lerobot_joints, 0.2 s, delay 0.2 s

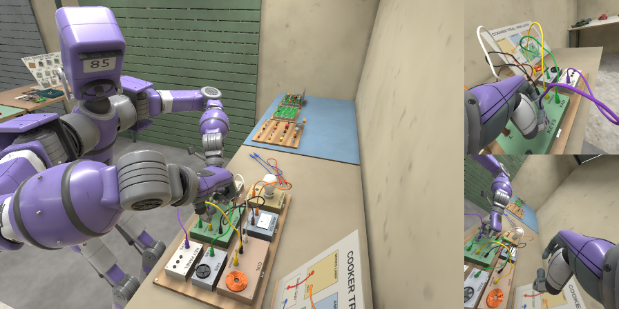R joints 128 56 -81 82 129 -65 -53, 578 -193 318, 22 24 -95, 24 93 29, 13, tips 17 27 106, 17 67 107, 6 44 75, -10 40 66. L joints 109 57 -100 124 69 -36 39, 426 53 76, -19 -28 -94, -77 64 -4, 0, tips 18 -36 106, 19 -53 109, 7 -44 63, -10 -42 56. Torso joints 402. Base. Camera 744 -580 694, -30 81 -50, 94 35 1
{"right_j1.pos": 127.8, "right_j2.pos": 56.1, "right_j3.pos": -81.1, "right_j4.pos": 81.5, "right_j5.pos": 128.6, "right_j6.pos": -65.3, "right_j7.pos": -53.4, "right_grip.pos": 13, "right_thumb_x.pos": 16.9, "right_thumb_y.pos": 27.3, "right_thumb_z.pos": 105.6, "right_index_x.pos": 17.4, "right_index_y.pos": 66.8, "right_index_z.pos": 107.4, "right_middle_x.pos": 6.2, "right_middle_y.pos": 43.5, "right_middle_z.pos": 74.7, "right_ring_x.pos": -9.8, "right_ring_y.pos": 40.4, "right_ring_z.pos": 66.4, "left_j1.pos": 109.2, "left_j2.pos": 56.5, "left_j3.pos": -99.7, "left_j4.pos": 123.6, "left_j5.pos": 68.6, "left_j6.pos": -35.6, "left_j7.pos": 39.4, "left_grip.pos": 0, "left_thumb_x.pos": 17.6, "left_thumb_y.pos": -36.2, "left_thumb_z.pos": 106.5, "left_index_x.pos": 18.9, "left_index_y.pos": -52.9, "left_index_z.pos": 108.5, "left_middle_x.pos": 7.0, "left_middle_y.pos": -44.2, "left_middle_z.pos": 63.3, "left_ring_x.pos": -10.2, "left_ring_y.pos": -42.5, "left_ring_z.pos": 56.1, "t1.pos": 402.0, "forward.pos": 0.0, "left.pos": 0.0, "turn_left.pos": 0.0}

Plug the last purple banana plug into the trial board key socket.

{"right_j1.pos": 127.8, "right_j2.pos": 56.1, "right_j3.pos": -81.1, "right_j4.pos": 81.6, "right_j5.pos": 128.6, "right_j6.pos": -65.3, "right_j7.pos": -53.3, "right_grip.pos": 14, "right_thumb_x.pos": 16.9, "right_thumb_y.pos": 27.2, "right_thumb_z.pos": 105.7, "right_index_x.pos": 17.4, "right_index_y.pos": 66.9, "right_index_z.pos": 107.4, "right_middle_x.pos": 6.2, "right_middle_y.pos": 43.6, "right_middle_z.pos": 74.9, "right_ring_x.pos": -9.8, "right_ring_y.pos": 40.4, "right_ring_z.pos": 66.7, "left_j1.pos": 108.3, "left_j2.pos": 56.7, "left_j3.pos": -99.8, "left_j4.pos": 123.5, "left_j5.pos": 67.2, "left_j6.pos": -34.7, "left_j7.pos": 39.7, "left_grip.pos": 1, "left_thumb_x.pos": 18.7, "left_thumb_y.pos": -46.4, "left_thumb_z.pos": 100.9, "left_index_x.pos": 21.3, "left_index_y.pos": -42.4, "left_index_z.pos": 101.8, "left_middle_x.pos": 6.9, "left_middle_y.pos": -44.2, "left_middle_z.pos": 63.2, "left_ring_x.pos": -10.1, "left_ring_y.pos": -41.6, "left_ring_z.pos": 56.8, "t1.pos": 402.0, "forward.pos": -0.1, "left.pos": 0.0, "turn_left.pos": 0.0}
